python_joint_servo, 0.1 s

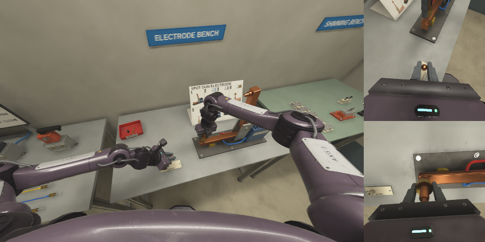R joints 74 22 -92 68 -77 -11 116, 541 -118 130, 0 0 -100, 32 -95 0, 40. L joints 40 60 -80 123 -24 -28 -116, 401 63 152, 39 -52 -77, -80 -60 0, 15. Torso joints 942. Base. Head 2 50. Camera 135 2 769, 64 2 -77, 3 -100 0
right.servo_j([1.291, 0.385, -1.609, 1.189, -1.335, -0.188, 2.032])
right.gripper.move(0.040)
left.servo_j([0.704, 1.047, -1.400, 2.139, -0.424, -0.497, -2.026])
left.gripper.move(0.015)
torso.move(0.942)
base.move(0.000, 0.000, 0.000)
head.move(0.032, 0.871)

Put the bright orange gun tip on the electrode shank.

right.servo_j([1.266, 0.391, -1.568, 1.194, -1.349, -0.227, 2.503])
right.gripper.move(0.031)
left.servo_j([0.702, 1.047, -1.400, 2.138, -0.421, -0.497, -2.028])
left.gripper.move(0.000)
